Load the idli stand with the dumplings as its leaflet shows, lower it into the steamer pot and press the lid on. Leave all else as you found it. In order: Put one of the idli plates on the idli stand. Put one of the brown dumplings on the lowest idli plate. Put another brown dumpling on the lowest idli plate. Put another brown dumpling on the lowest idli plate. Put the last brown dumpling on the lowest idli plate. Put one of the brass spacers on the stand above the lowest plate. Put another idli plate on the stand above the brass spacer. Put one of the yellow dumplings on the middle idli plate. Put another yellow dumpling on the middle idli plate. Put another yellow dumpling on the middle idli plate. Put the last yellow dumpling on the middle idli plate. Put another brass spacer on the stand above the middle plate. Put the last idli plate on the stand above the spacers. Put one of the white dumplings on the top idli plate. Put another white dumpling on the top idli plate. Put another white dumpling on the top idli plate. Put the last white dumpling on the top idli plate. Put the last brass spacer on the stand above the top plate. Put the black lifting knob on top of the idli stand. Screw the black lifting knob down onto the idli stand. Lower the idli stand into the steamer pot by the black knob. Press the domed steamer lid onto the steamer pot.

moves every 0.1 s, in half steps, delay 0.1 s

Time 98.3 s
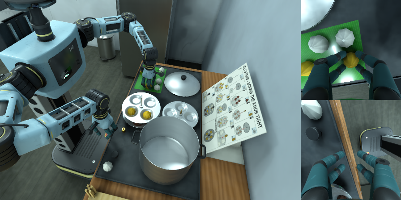C548 R456674358500600500410500544028t518478631i519522631m481522631r481478631e409600300 L506682448500600500456500410019t519518631i519482630m481481631r481519631e472616516

L497494500
L497472497
L494446489t500499500i500503499
L485416463
L474400435
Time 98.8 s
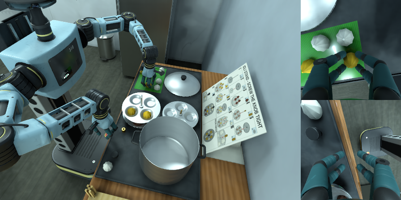C548 R456674358500600500410500544028t518478631i519522631m481522631r481478631e409600300 L506678448500600500456500410019t518517630i519482630m481481631r481519631e472615516

L462400406t500498499i500504499m500505498r500495498
L457410388t500497499i500505499m500506498r500494498
L452426376
L448440367e539468385
L444460363e531472376
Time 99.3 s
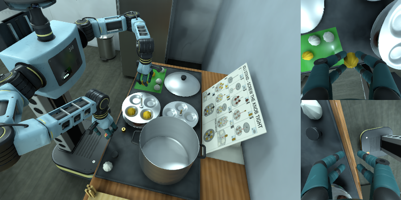C548 R456674358500600499410500544028t518478631i519522631m481522631r481478631e410600300 L498657425501600501456501410018t519517630i519483630m481482630r481518630e482607497

L447478366e522480378
L457510394
R499498502 L471536430
L485546466
L494540489
